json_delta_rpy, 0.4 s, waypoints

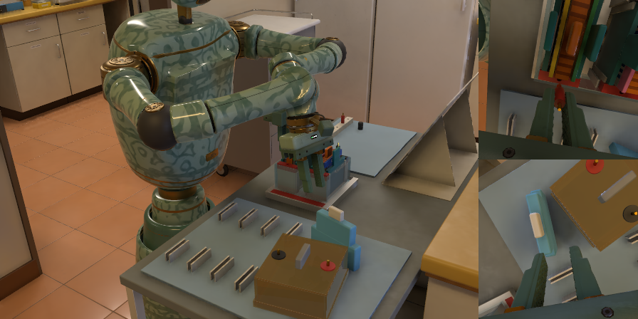R 599 -209 190, 23 -7 -97, -28 -96 1, 27. L 412 -2 153, 0 0 -100, 100 -2 0, 11. Base. Camera 1043 -1095 725, -53 73 -43, 82 57 -5

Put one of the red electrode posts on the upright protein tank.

{"right": {"position": {"x": -0.3, "y": 0.0, "z": 0.1}}, "left": {"position": {"x": 0.5, "y": 1.5, "z": -11.7}, "rotation": {"roll": -0.4, "pitch": -0.1, "yaw": 0.1}, "grip": 0.00}, "base": {"forward": 0.2, "left": 0.2, "turn_left": 0.0}}
